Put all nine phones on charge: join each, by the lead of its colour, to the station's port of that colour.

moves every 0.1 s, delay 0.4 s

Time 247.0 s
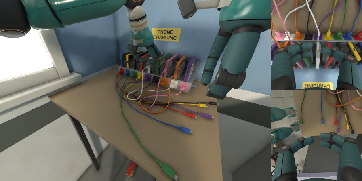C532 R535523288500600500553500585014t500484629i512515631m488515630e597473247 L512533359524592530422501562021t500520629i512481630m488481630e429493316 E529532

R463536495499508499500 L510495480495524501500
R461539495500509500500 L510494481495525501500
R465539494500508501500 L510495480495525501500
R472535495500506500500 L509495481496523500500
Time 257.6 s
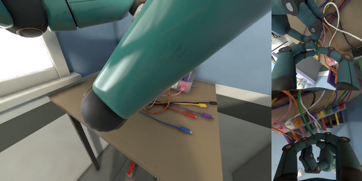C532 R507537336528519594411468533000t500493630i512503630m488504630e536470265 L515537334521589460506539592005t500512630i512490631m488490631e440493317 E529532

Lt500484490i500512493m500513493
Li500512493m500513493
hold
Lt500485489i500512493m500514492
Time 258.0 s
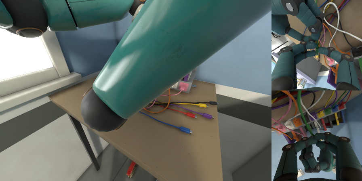C532 R507537336528518594411468533000t500493630i512503630m488504631e536470265 L515537334521589460505539592002t500511629i512492630m488492630e440493317 E529532

Lt500484489
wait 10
R500500499t500508494i500495496m500494496
R499500498t500501497i500502498m500501498
Rt500494500i500509500m500508500
Rt500492500i500510500m500509500
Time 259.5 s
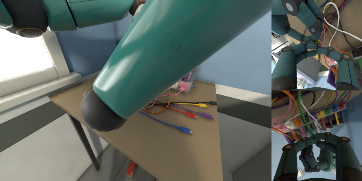C532 R507537336528519594411468533000t500493630i512503630m488504631e536470265 L515537334521589460505539592002t500511630i512493630m488492631e440493317 E529532

Rt500492501i500510501m500509501
Rt500496501i500504501m500504501
R499499497t500498500i500503500m500503500
R498498492i500501500m500501500
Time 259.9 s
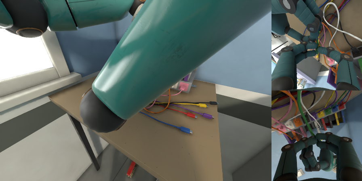C532 R507537336528519594411468533000t500491629i512508630m488508630e536470265 L515537334521589461505539592002t500511630i512493630m488492631e440494317 E529532

R497497486500501501500t500499500i500501500
R498496482499502502500
R502496479496506507500
R507495479493511512500
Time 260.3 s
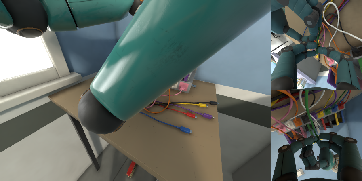C532 R507537335528518594411468533012t500485629i512514630m488514630e536470265 L515537334521589460505539592002t500511630i512493630m488492631e440493317 E529532

R512496483491515514500e516493501
R516496487491516516500e520493500
R517497489491516517500
R518497491490517517500
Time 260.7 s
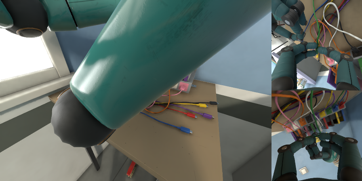C532 R508535325534527590418461543014t500484629i512515630m488515630e540467266 L515537334521589460505539592002t500511630i512493630m488492631e440493317 E529532

R519498491490517517500
R519497492490516517500
R519497492490516517500
R519497491490517517500
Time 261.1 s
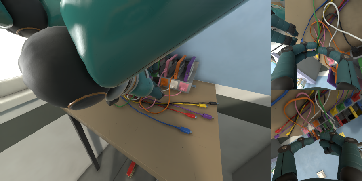C532 R514535320544547576440452564014t500484629i512515630m488515630e547466266 L515537334521589461505539592002t500511630i512493630m488492631e440493317 E529532

R519497491490517517500e528500493
R519497492490516517500e528499492
R519498492490516517500 L500500501501497501500
R520498491490516517500 L500499503503492501500
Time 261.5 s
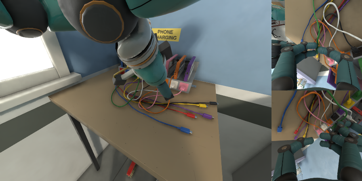C532 R523534315546569556471452583014t500484629i512515630m488515630e560466264 L515537334521589460505539592002t500511630i512493630m488492631e440494317 E529532

R520497491490516517500 L501499505505487501500
R519498491490517517500 L501499507507482501500
R519499492490517517500 L501498509508478502500
R520498492490516516500 L502498510509476502500
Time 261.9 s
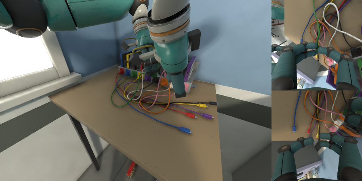C532 R532533310534589530509465593014t500484629i512515630m488515630e577467259 L515537334523590464500537593002t500511630i512493630m488492631e439494317 E529532

R518498492492514514500 L502499510510475502500
R515499493493511512500 L502499510510475502500
R511500495495508509500 L502498510509475502500
R506500497497505506500 L503499510509475502500
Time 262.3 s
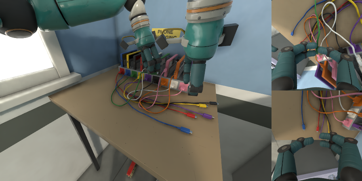C532 R539532306517598512537483591014t500484629i512515630m488515630e586470255 L516537338528594480474527593002t500511630i512493630m488492631e434494317 E529532

R503500499498503503500 L505501512509475502500
L506503514509476501500
L508506517507482501500
L510508518505488501500
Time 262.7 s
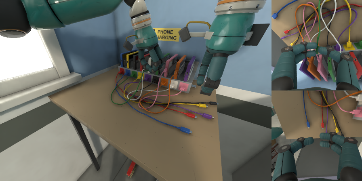C532 R544532303501600501552499585014t500484629i512515630m488515630e595474248 L517536344526596508436511576002t500511630i512493630m488492631e431494316 E529532

L510510516503493501500
L508509513
L505506509
L503504506
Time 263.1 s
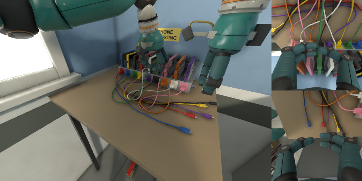C532 R545532303500600500553500585014t500484629i512515630m488515630e595474248 L520539351520595526417502556002t500511630i512493630m488492631e438494317 E529532

L502502503
hold
hold
hold
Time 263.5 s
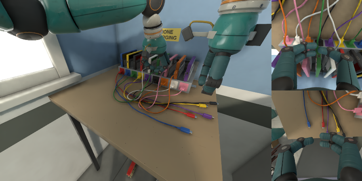C532 R545532303500600500553500585014t500484629i512515630m488515630e595474248 L522542356519594527416501554002t500511630i512493630m488492631e441495316 E529532

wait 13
L500500501500500499500t500482486i500514491m500516490
L499500503501500498500t500479484i500516489m500518488
L498500506502501496500t500479483i500517489m500519488
L498500508502501495500
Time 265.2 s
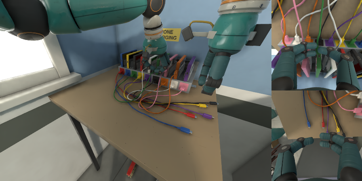C532 R545532303500600500553500585014t500484629i512515630m488515630e595474248 L523542356519594527416501554002t500511630i512493630m488492631e442495316 E529532

L500500508
L502500507
L503500505
L503500504501500499500
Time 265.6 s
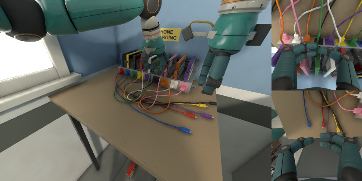C532 R545532303500600500553500585014t500484629i512515630m488515630e595474248 L522542358523593529417504555001t500511630i512493630m488492631e440496316 E529532

hold
L502499504
L502499504500500500500
hold
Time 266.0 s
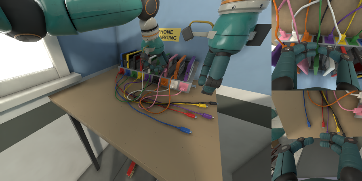C532 R545532303500600500553500585014t500484629i512515630m488515630e595474248 L523542360524593529417505555001t500511630i512493631m488492631e440496316 E529532

hold
L502500504
L502500505501500499500
L503500506502500499500
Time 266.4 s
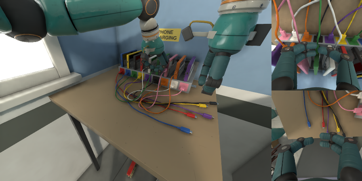C532 R545532303500600500553500585014t500484629i512515630m488515630e595474249 L523542360525592529417505555001t500511630i512493631m488492631e440496316 E529532

L504500507502500499500
L504500508502500499500
L504500509502500499500
L504500508
L504500508501499499500
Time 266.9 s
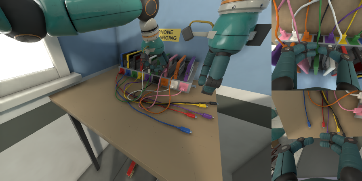C532 R545532303500600500553500585014t500484629i512515630m488515630e595474249 L524542361525592530417505556001t500511630i512493631m488492631e440496316 E529532

hold
hold
hold
hold
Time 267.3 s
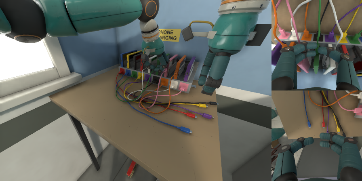C532 R545532303500600500553500585014t500484629i512515630m488515630e595474249 L524542362526591531417505556001t500511630i512493630m488492631e440496316 E529532

hold
hold
L503500505
L503500506500500500500
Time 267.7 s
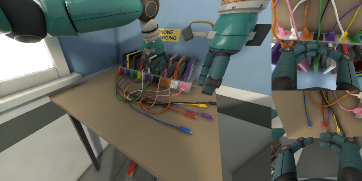C532 R545532303500600500553500585014t500484629i512515630m488515630e595474249 L524542362527591532417505555001t500511630i512493630m488492631e440496316 E529532

L504500507
L504500507500500500500
L504500508
hold
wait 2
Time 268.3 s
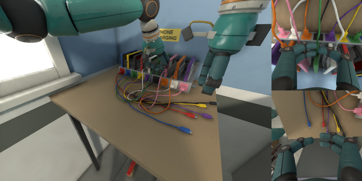C532 R545532303500600500553500585014t500484629i512515630m488515630e595474249 L525542362526591532417505556001t500511630i512493630m488492631e441496316 E529532

L505500509500500500500
hold
L506499510
hold
L506499511500499499500
hold
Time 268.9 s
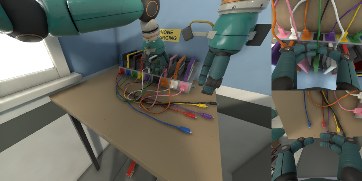C532 R545532303500600500553500585014t500484629i512515630m488515630e595474249 L525542363526591531417505556001t500511630i512493630m488492631e441496317 E529532

hold
L504500507500500500500
L502500503t500484488i500511492m500513492
L501500501t500496495i500500497m500502497
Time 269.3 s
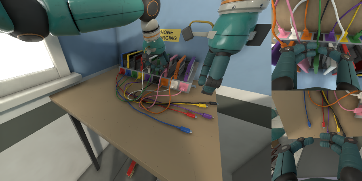C532 R545532303500600500553500585014t500484629i512515630m488515630e595474249 L525542363526592530417505555001t500511630i512493630m488492631e442496317 E529532

L500500501t500505500i500492500m500494500
L500500501t500506500i500491501m500492500
L500499500t500507501i500491502m500492501
L499497499t500506501i500496501m500496501
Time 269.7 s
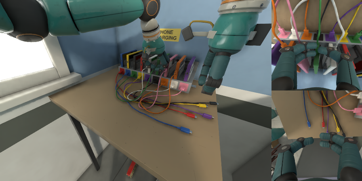C532 R545532303500600500553500585014t500484629i512515630m488515630e595474248 L524542362526592531417505556001t500511630i512493630m488492631e441496316 E529532

L498494498i500499500m500499500
L496487495t500503500i500501500
R499500500 L494481491t500503500i500497500m500497500e490490504
R497503500 L488479485499505500500t500502500
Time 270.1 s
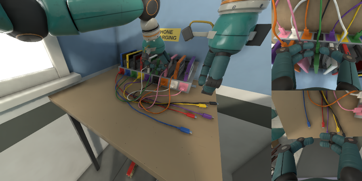C532 R545532303500600500553500585014t500484629i512515630m488515630e595474248 L524541362526592530417505555016t500517629i512484631m488484631e441496316 E529532

R494508500500499500500 L482480481498511501500t500501500m500497500
R488514500500497500500 L479483485498516502500
R484520500500496500500e490507506 L480488490497521503500
R481524500500496500500 L481491493496523503500
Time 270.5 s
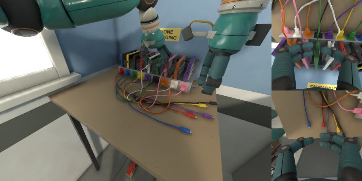C532 R544532303500600500553500585014t500484629i512515630m488515630e594474249 L521534358527592529419505558022t500521630i512482631m488482631e436492317 E529532

R479525500501496500500 L482492494497523502500
R478527500500495500500 L482494494497523502500
R478526500500495500500 L483494494497523503500
R481522500500496500500 L486495496497520502500
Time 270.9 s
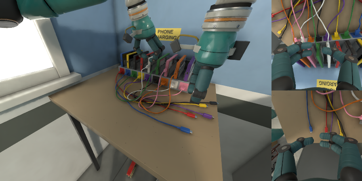C532 R539539303500600500549500587014t500484629i512515630m488515630e592477250 L513528352530594519435505576023t500521629i512481631m488481631e428489317 E529532

R484519500500497500500 L488495497498516501500
R489513500501498500500 L492497497498511501500
R494508500 L495498498499507501500
R497504500
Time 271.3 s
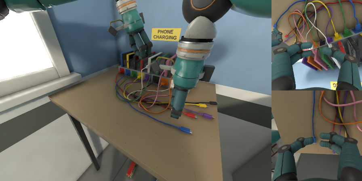C532 R528552303500600499542501591014t500484629i512515630m488515630e583485254 L505525349531595502468508594023t500521629i512481631m488481631e421485317 E529532

hold
hold
R501503499500501500500
R501507498500503500500
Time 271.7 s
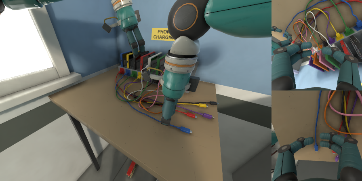C532 R525556303500600500541500591014t500484629i512515630m488515630e580487255 L503524348530595497479509597023t500521629i512481631m488481631e420484317 E529532

R501512497500504501500
R502514497500504501500
R502512498
R501509499500501500500
R501506500
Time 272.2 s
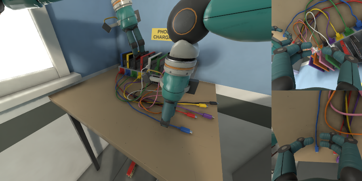C532 R525557303500600500543500590014t500484629i512515630m488515630e580488255 L503524348530595497479509597023t500521629i512481631m488481631e420484317 E529532

R501504500
hold
hold
R500502499
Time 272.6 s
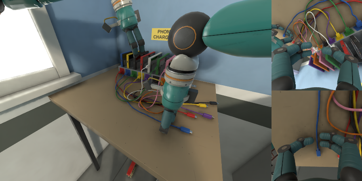C532 R526563302499600500546500589014t500484629i512515630m488515630e581491253 L503524348530595497479509597023t500521629i512481631m488481631e420484317 E529532

R500503499t500504500i500496500m500496500
Rt500505500
Ri500496501m500496501
Rt500503501i500496501m500496501
Rt500503501i500496501m500496501
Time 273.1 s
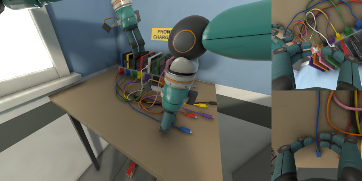C532 R526564302499600500546500589012t500485629i512514630m488514630e581492253 L503524348530595497479509597023t500521629i512481631m488481631e420484317 E529532

Rt500503501i500495501m500496501
Rt500503500i500495500m500496500
Rt500504500i500495500m500495500
Rt500504500i500495500m500495500
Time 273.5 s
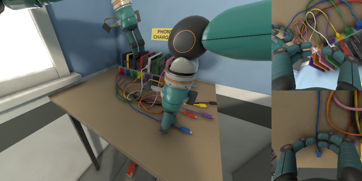C532 R526564302499600500546500589003t500490629i512510630m488509630e581492253 L503524348530595497479509597023t500521629i512481631m488481631e420484317 E529532

Rt500499500i500495500m500495500
Ri500494500m500495500
Rt500502499i500498499m500498499
Rt500505498i500498498m500498498
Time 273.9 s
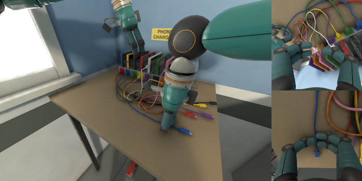C532 R526563302499600500546500589000t500492630i512506631m488506631e581492253 L503524348530595497479509597023t500521629i512481631m488481631e420484317 E529532

Rt500508496i500497497m500497497
hold
Rt500506497
hold
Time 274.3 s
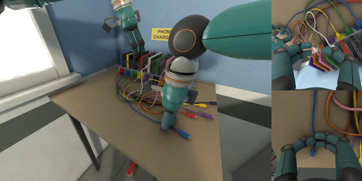C532 R526563302499600500546500589000t500491630i512504631m488504631e581492253 L503524348530595497479509597023t500521629i512481631m488481631e420484317 E529532

hold
hold
R501501500t500508496i500494497m500494497
R501498500t500510494i500493496m500493496
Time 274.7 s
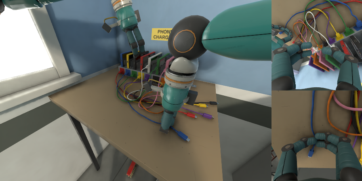C532 R526563302499600500546500589000t500492629i512504630m488504630e581492253 L503524348530595497479509597023t500521629i512481631m488481631e420484317 E529532

R501493500
R499487500500499499500i500492496
R497477502502497497500e498482506
R495469504504494494500m500493496
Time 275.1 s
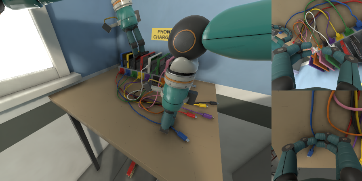C532 R526563302499600500546500589000t500493629i512504630m488504630e581492253 L503524348530595497479509597023t500521629i512481631m488481631e420484317 E529532

R493474508507490489500i500492495
R489485510509486485500
R488490511510484483500
R488491511511484483500
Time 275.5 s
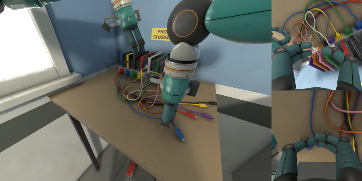C532 R525556303503600502543497590000t500493629i512504631m488504630e581488254 L503524348530595497479509597023t500521629i512481631m488481631e420484317 E529532

R489493510511484483500
R490494510511484483500
R489494511511484483500
R489493511511484483500
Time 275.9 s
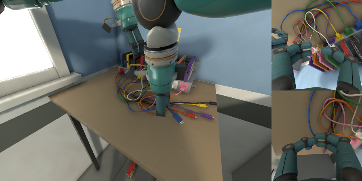C532 R521548308523595519520476595000t500493629i512504631m488504630e573479260 L503524348530595497479509597023t500521629i512481631m488481631e420484317 E529532

R489494510510484483500e475488506
R489494510510484483500
R490494511511484483500
R490494511511484483500
